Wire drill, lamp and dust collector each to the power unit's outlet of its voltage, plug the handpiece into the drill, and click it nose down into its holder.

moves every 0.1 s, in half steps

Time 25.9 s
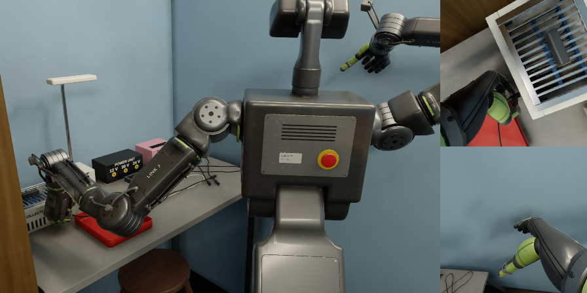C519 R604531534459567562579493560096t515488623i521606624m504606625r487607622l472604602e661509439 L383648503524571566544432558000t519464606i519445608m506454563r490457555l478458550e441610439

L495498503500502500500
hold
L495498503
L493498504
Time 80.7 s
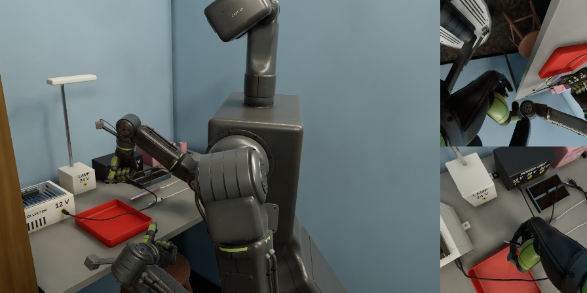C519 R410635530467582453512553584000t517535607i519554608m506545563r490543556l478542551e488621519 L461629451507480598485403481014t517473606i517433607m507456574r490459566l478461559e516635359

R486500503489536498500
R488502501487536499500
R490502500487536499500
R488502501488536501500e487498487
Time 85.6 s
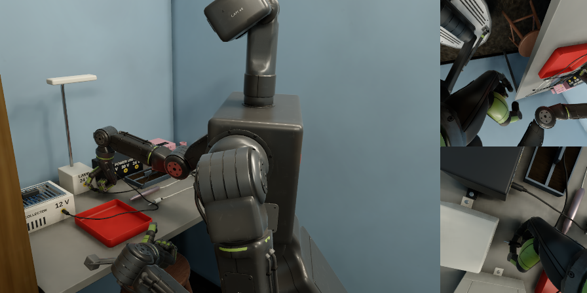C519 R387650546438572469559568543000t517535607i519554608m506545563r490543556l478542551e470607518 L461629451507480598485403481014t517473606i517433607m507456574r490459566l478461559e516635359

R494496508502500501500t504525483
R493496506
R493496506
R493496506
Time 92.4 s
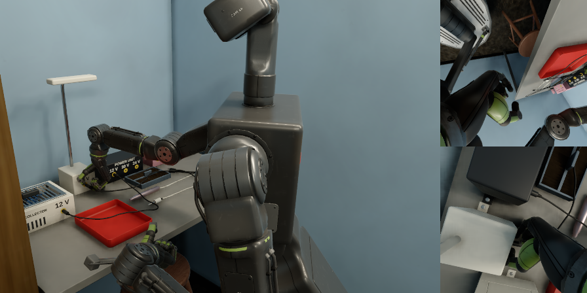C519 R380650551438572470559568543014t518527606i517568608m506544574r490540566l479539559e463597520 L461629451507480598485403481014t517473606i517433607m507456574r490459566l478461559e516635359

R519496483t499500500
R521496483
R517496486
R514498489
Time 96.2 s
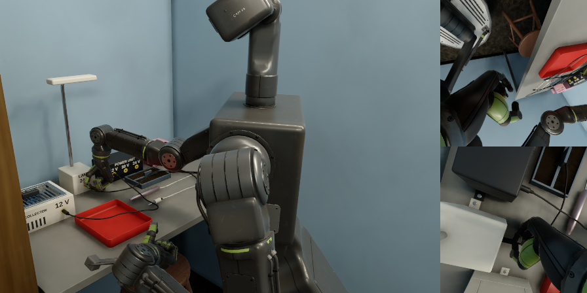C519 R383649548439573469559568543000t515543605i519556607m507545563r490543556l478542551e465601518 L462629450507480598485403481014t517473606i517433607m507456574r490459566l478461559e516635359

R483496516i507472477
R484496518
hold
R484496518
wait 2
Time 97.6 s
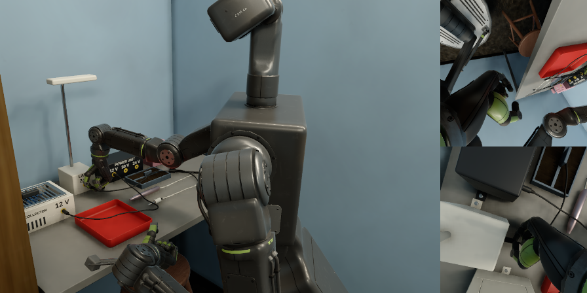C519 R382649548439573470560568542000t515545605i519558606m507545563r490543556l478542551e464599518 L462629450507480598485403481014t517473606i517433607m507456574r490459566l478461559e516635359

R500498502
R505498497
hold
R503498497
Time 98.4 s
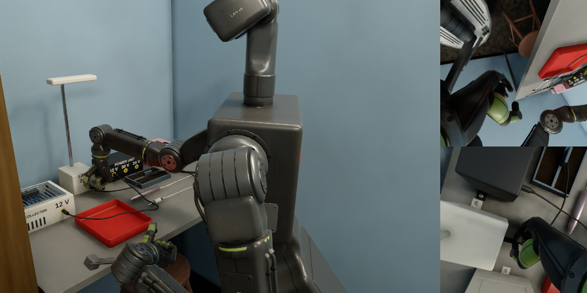C519 R382649548438572469559568543000t515544605i519557606m507545563r490543556l478542551e466603518 L461629451507480598485403481014t517473606i517433607m507456574r490459566l478461559e516635359

Rt503502496i501492496m500499507r500499504l501498505
Rt502488501i499505501m500500508r500498508
Rt502487501i499508501m500499508r500499505l501499507
Rt502488502i499509502
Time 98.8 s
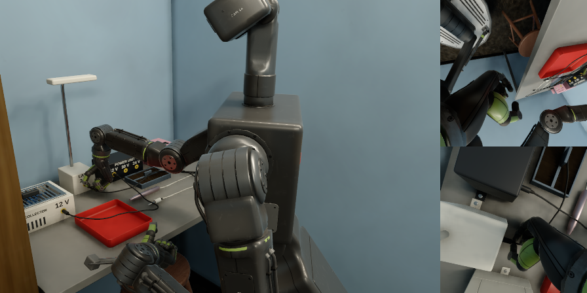C519 R383649548438572469559568543002t517535606i518560607m507544571r490541562l479539556e466603518 L461629451507480598485403481014t517473606i517433607m507456574r490459566l478461559e516635359

Rt500495501i499504501m499499503r500500503
Rr500500503
Rt499497500i499503500r500500504
R503492497r500499503
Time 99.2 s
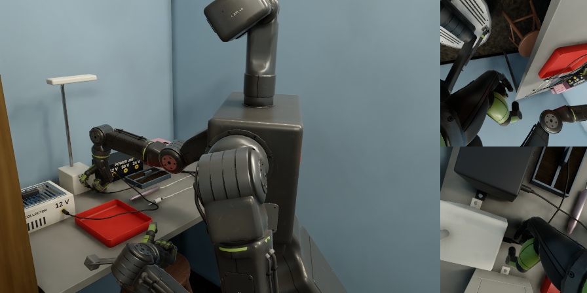C519 R383649548438572469559568543010t518529607i517565608m506543574r490541566l479539559e466603518 L461629451507480598485403481014t517473606i517433607m507456574r490459566l478461559e516635359

R507484494r500499503
R512470491r500499501
R517458486r500500499
R525446484
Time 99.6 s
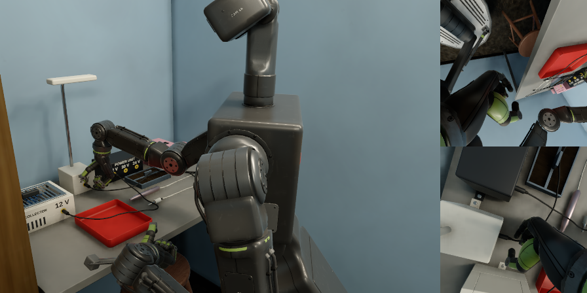C519 R385644546438572470559568543014t517526607i517567608m506543574r490540568l479539559e468605518 L461629451507480598485403481014t517473606i517433607m507456574r490459566l478461559e516635359

R533438484502498500500t500503500i500499500
R544440496505498497500t501508497i502492497m500500499r500500498l500500499
R552446510509496496500t500503500i500497500m500501500r500500499l500499500
R559458531515494492500t501510496i502490495m500501499r500500498l500500499
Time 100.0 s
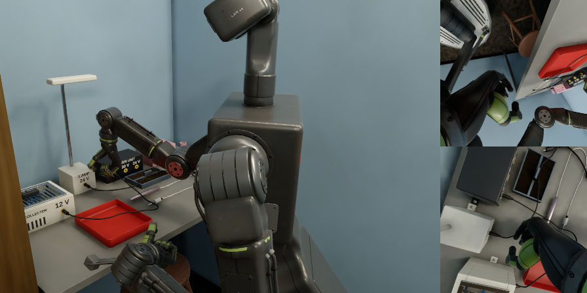C519 R394631546440575472559566547006t518531605i518563607m506543573r490540566l479539559e472609519 L461629451507480598485403481014t517473606i517433607m507456574r490459566l478461559e516635359

R562472547519492491500t500499501i500501501m500500501r500500501l500500501e536506541
R566486560522490491500t500505498i501493497m500500499r500501499l500500499
R570496570524490490500t500495502i499504503m500500501r500500501l500500501
R570502572524490490500t500496501
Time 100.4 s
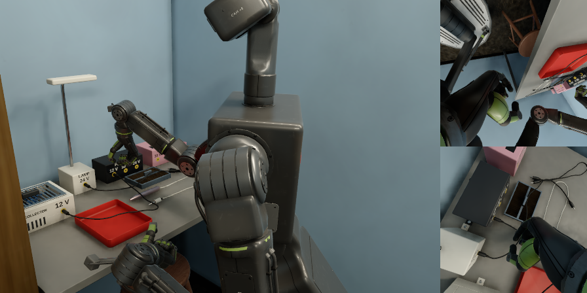C519 R406628556446581479560555559001t518535605i519559606m506543573r490540566l478539559e481610528 L461629451507480598485403481014t517473606i517433607m507456574r490459566l478461559e516635359

R571504574525490492500i499505502
R568508572525490492500
R570512572527492492500
R570516570527492492500e579506537
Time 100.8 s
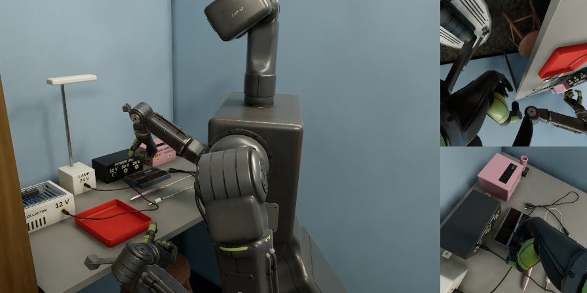C519 R424630575453588493557536573009t518530606i518564608m506544574r490540566l478539560e495613537 L461629451507480598485403481014t517473606i517433607m507456574r490459566l478461559e516635359

R570518570527490494500e584502534
R570522568525490494500e582502526
R570526568525492494500e581502520
R567530564525492494500e579500514
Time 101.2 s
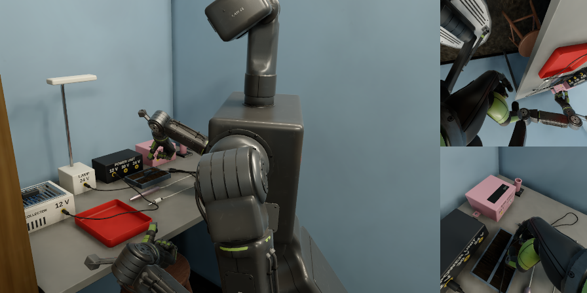C519 R439636591458590507553518583009t518530606i518564608m506544574r490540566l478539560e514613543 L461629451507480598485403481014t517473606i517433607m507456574r490459566l478461559e516635359

R562528561524492496500e574496509
R554524553520494497500
R543522541516496496500
R529516528512498497500
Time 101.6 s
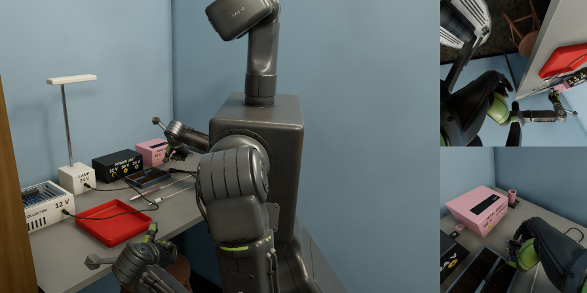C519 R450642604460590518548504587009t518530606i518564608m506544574r490540566l478539560e527612544 L461629451507480598485403481014t517473606i517433607m507456574r490459566l478461559e516635359

R518508516508498498500
R510502506
R502500501502500500500
R500498498
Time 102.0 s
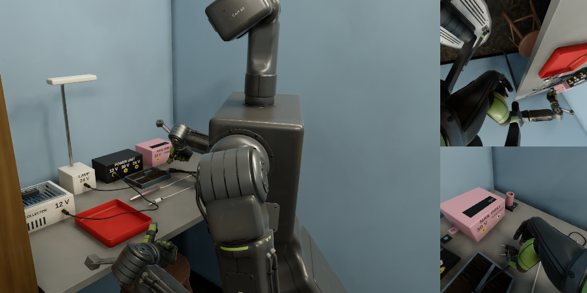C519 R453643606460589521548500588009t518530606i518564608m506544574r490540566l478539560e530612544 L461629451507480598485403481014t517473606i517433607m507456574r490459566l478461559e516635359

hold
R500498498
R496502501
R493508504
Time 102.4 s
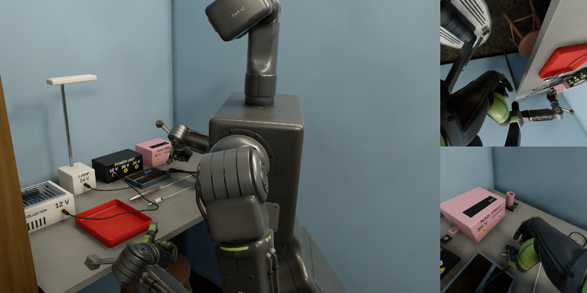C519 R452644607460589521548500588009t518530606i518564608m506544574r490540566l478539560e529612544 L461629451507480598485403481014t517473606i517433607m507456574r490459566l478461559e516635359

R488516509500502500500
R482524512
R482530512500502502500
R482532512500502502500
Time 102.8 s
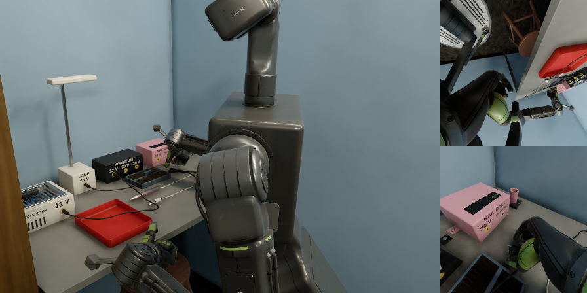C519 R449650610460589522549501587009t518530606i518564608m506544574r490540566l478539560e525614543 L461629451507480598485403481014t517473606i517433607m507456574r490459566l478461559e516635359

R486530510
R491524506
R496516501
R500508498
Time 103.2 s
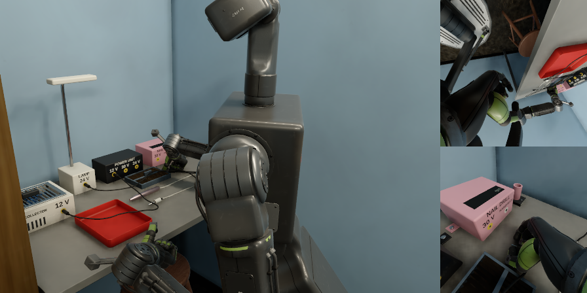C519 R447654611460589522549501587009t518530606i518564608m506544574r490540566l478539560e522615542 L461629451507480598485403481014t517473606i517433607m507456574r490459566l478461559e516635359

hold
R501504498
Rt499500501
Rt498500501
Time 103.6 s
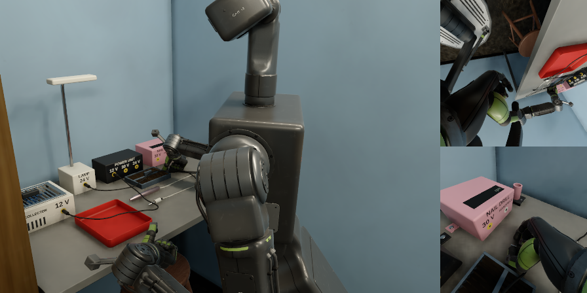C519 R447654611460589522549501587009t519530606i518564608m506544574r490540566l478539560e522615542 L461629451507480598485403481014t517473606i517433607m507456574r490459566l478461559e516635359

Rr500501500
hold
Rt498500500
R501502498
Rt497500500r500500501
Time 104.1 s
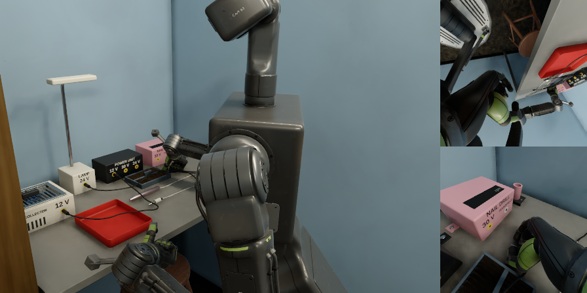C519 R447654611460589522549501587009t518530607i518564608m506544574r490541565l478539560e522615542 L461629451507480598485403481014t517473606i517433607m507456574r490459566l478461559e516635359

hold
R501500498t498505500i500495500
Rt499505500
Rt500505500i501495500
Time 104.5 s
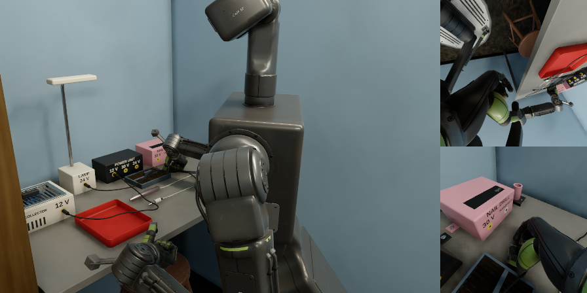C519 R447654611460589522549501587006t517532607i518562608m506543574r490541566l478539560e521615542 L461629451507480598485403481014t517473606i517433607m507456574r490459566l478461559e516635359

Ri501495500
Ri501495500
Rt499501500i500495500
Rt499497500i500495500
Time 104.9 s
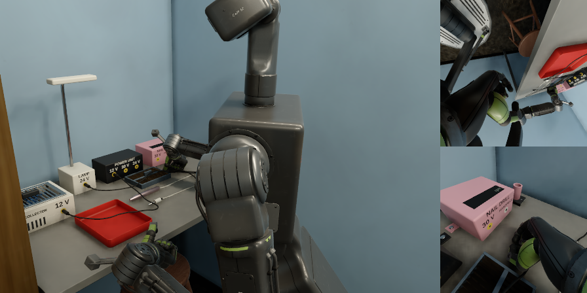C519 R447654611460589522549501587000t518536607i519556608m506543574r490541566l478539560e522615542 L461629451507480598485403481014t517473606i517433607m507456574r490459566l478461559e516635359

Ri500495499
Ri501495499
Rt500498500i501495498
R500500498t500503499i500498499r500499500
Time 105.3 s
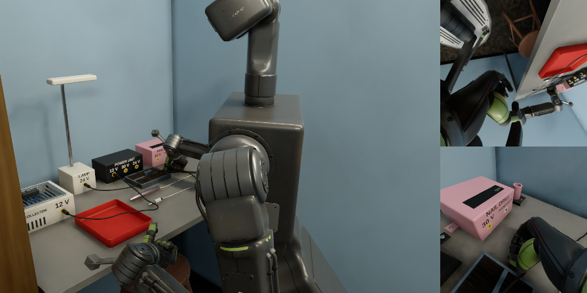C519 R448655611460589522549501587000t518533607i520550607m506543574r490541566l478539560e522615542 L461629451507480598485403481014t517473606i517433607m507456574r490459566l478461559e516635359

Rt500507498i500497498m500500498r500500498l501500498
Rt500510496i501495496m500500497r500500497
Rt500509496i501494496m500500497r500500497l501500497
Rt500507497m500500497r500500497
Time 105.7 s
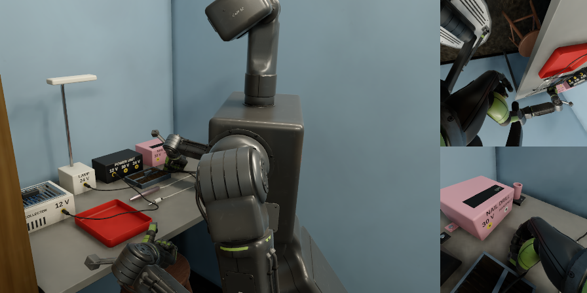C519 R448655611460589522549501587000t518536606i520549607m506544571r490540563l479539558e522615542 L461629451507480598485403481014t517473606i517433607m507456574r490459566l478461559e516635359

Rt500505498i500496497m500500497r500500497l501500498
Rt500506498i499495497m500500497r500500497l501500498
Rt500504499i499496498m500500497r500500497l500500498
R502496500m500500497l500500498
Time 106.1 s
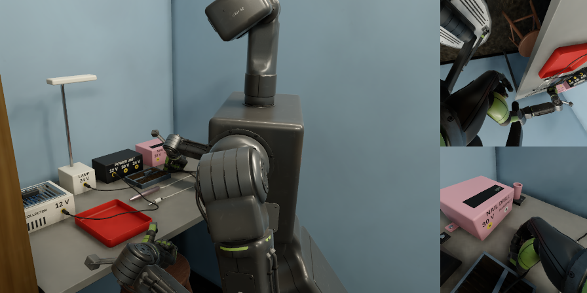C519 R447655611460589522549501587000t518536606i519550608m506544568r490540560l479539555e522615542 L461629451507480598485403481014t517473606i517433607m507456574r490459566l478461559e516635359

R504496501502502500500t500504498r500501498l500501498
R508496506m500501498
R511496510l500501499
R516494515
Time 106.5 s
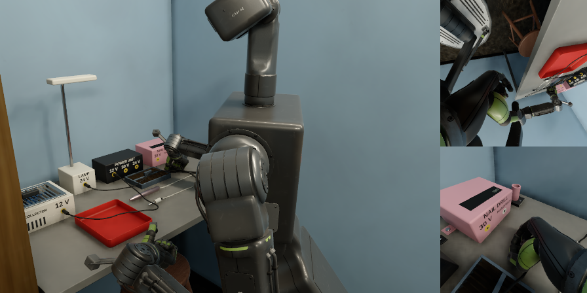C519 R449654613461589523550500587000t518536606i519549608m506544565r490541558l479540553e522615542 L461629451507480598485403481014t517473606i517433607m507456574r490459566l478461559e516635359

R516494515
R516494515
R513496513
R510498508
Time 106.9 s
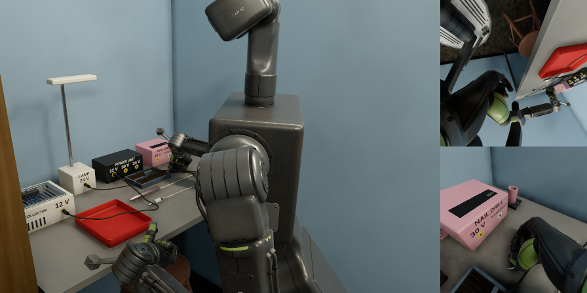C519 R452654616460589523550500587000t518536606i519549608m506545565r490541558l479541553e524614543 L461629451507480598485403481014t517473606i517433607m507456574r490459566l478461559e516635359

R505498505
R502496501
hold
hold
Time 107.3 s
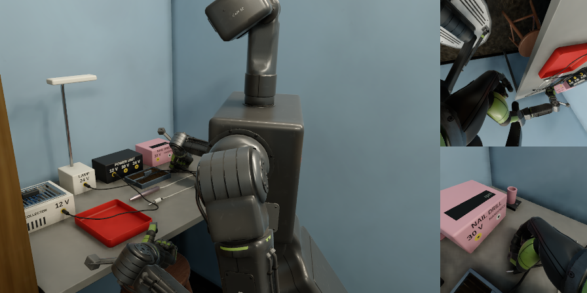C519 R453654617460589523550500587000t518536606i519549608m506545565r490541558l479541553e525613543 L461629451507480598485403481014t517473606i517433607m507456574r490459566l478461559e516635359

R500498498r499501500
Rt500502499i500498499r500501500
Rt500499500i500501500r501500500
Rt500497500i500503501r500499500
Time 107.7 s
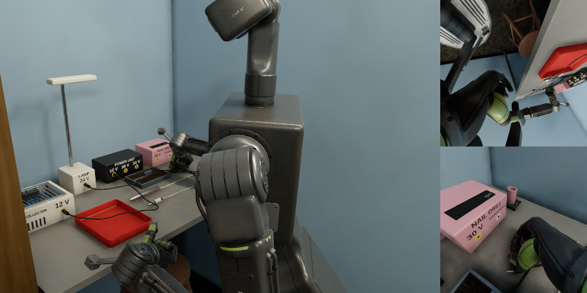C519 R453654617460589523550500587000t518536606i519550608m506545565r491542558l479541553e525613543 L461629451507480598485403481014t517473606i517433607m507456574r490459566l478461559e516635359

Rt500495501i499505501
Rt499488500i498516500m500500502r500500502l500500502
Rt499488501i498516499r500500504l500499504
Rt500494500m500498505
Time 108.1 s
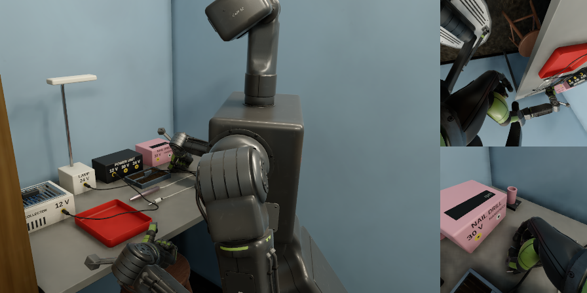C519 R453654617460589523550500587014t517525607i518563608m506545566r491541560l478540554e525613543 L461629451507480598485403481014t517473606i517433607m507456574r490459566l478461559e516635359

Rt500501500m500499507l500500503
Ri500501500m500500506r500500502l500500502
Rm500501504
R501496496m500500502r500500502l500500501
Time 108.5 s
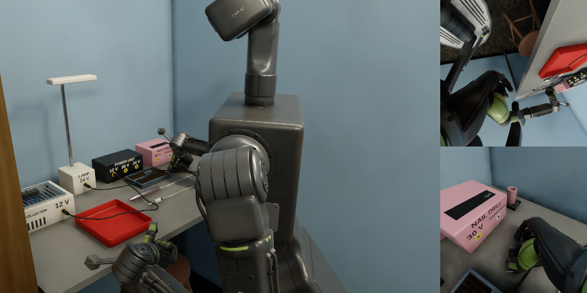C519 R453654617460589523550500587015t517526607i517568608m506544573r490541563l478540558e525613543 L461629451507480598485403481014t517473606i517433607m507456574r490459566l478461559e516635359

R504494493500502498500r500500502l500500501
R510488489500506498500
R513484485499508496500r500500502
R514484482497508497500l501499501
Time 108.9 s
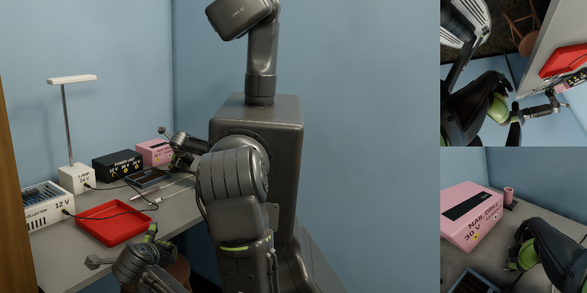C519 R455652615463590524553499585014t517526607i517568608m506543574r490541565l478540559e526614543 L461629451507480598485403481014t517473606i517433607m507456574r490459566l478461559e516635359

R514484482497508497500
R513486485498508499500
R508490490500506498500
R503494495500502498500
